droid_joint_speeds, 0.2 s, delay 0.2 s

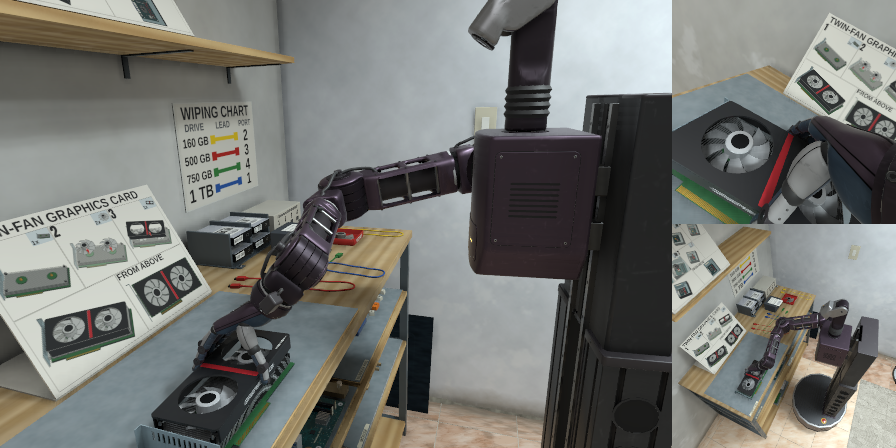R joints 80 -11 -100 83 39 -78 113, 476 232 55, 5 26 -96, 100 -9 3, 81, tips 12 -19 99, 18 94 102, 3 92 105, -10 94 100, -23 96 80. Torso joints 654. Base. Camera 176 749 442, 23 -93 -27, -97 -23 -3

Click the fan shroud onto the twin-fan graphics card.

[-0.06, -0.01, -0.03, -0.06, -0.05, 0.04, 0.00, 0.00, 0.000, 0.000, 0.000, 0.000, 0.000, 0.000, 0.000, 0.000, 0.000, 0.000, 0.000, 0.000, 0.002, 0.002, -0.003, 0.000, 0.000, 0.000, 0.00]
